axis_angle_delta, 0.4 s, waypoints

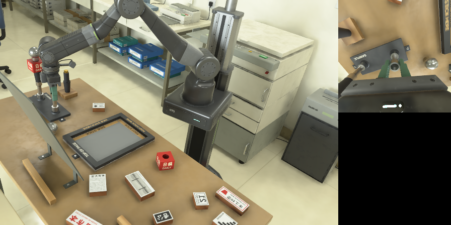R 473 -510 899, 0 0 -100, 52 86 0, 27. Base. Camera 1271 410 1609, -77 -35 -54, -48 87 12

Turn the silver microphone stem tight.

position: 0.0 0.0 0.0; rotation: 0.71 0.70 0.09 0.1; gripper: 3.8
base: 0.0 0.0 0.0
